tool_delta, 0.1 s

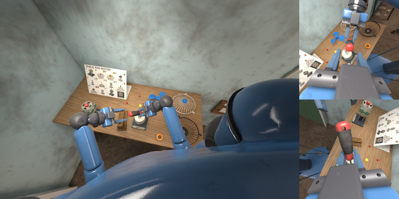R -65 666 317, -69 72 5, -25 -30 92, 26. L -156 591 267, 68 61 40, 26 30 -92, 52. Base. Camera 1752, 0 84 54, 100 0 0

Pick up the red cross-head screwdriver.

R500501501500500500474 L499499500500500500500 B507496531
